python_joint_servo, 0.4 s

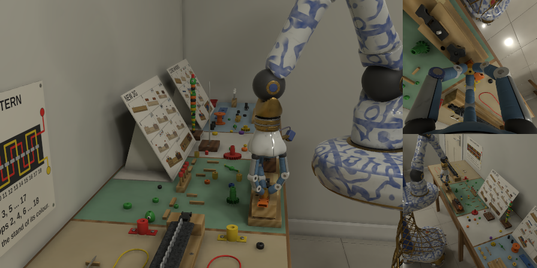R joints -48 26 -18 130 17 26 -95, 354 185 89, 0 0 -100, -36 93 0, 13, tips 0 -14 145, 13 6 145, -12 7 146. Torso joints 566. Base. Camera 349 1173 503, 15 -95 -27, -99 -16 -1
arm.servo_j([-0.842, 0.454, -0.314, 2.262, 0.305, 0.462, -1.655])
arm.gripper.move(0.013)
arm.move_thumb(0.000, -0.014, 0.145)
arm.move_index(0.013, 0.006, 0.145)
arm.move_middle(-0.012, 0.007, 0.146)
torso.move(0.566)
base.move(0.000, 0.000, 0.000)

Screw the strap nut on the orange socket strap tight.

arm.servo_j([-1.035, 0.495, -0.538, 2.259, 0.520, 0.507, -0.970])
arm.gripper.move(0.001)
arm.move_thumb(0.000, -0.004, 0.140)
arm.move_index(0.000, 0.000, 0.137)
arm.move_middle(0.001, -0.001, 0.137)
